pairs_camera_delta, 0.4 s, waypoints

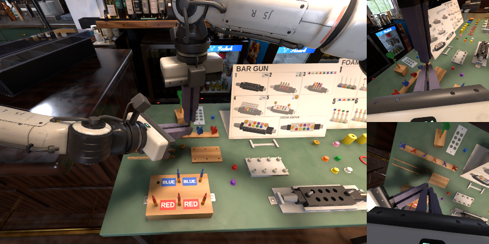R 18 -14 428, 0 72 69, 96 -18 19, 6. L 9 23 453, 64 -4 76, 67 51 -54, 7. Base. Camera 1351, 0 -72 -69

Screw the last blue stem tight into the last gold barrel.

R: position x=+0 y=+0 z=+0 rotation rx=+0.4 ry=+39.5 rz=+37.9 grip=-6 | L: position x=+0 y=+0 z=+0 grip=-7 | base forward=+0 left=+0 turn_left=+0.0
